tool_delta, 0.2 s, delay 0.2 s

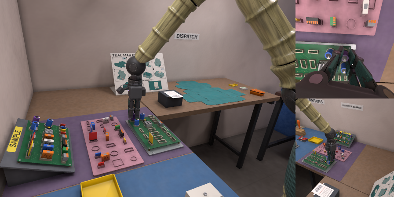R -43 394 793, -1 100 0, -20 0 98, 17. Base. Camera 448, 2 37 93, 100 -6 0

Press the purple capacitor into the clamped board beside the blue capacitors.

R500500511500500500483
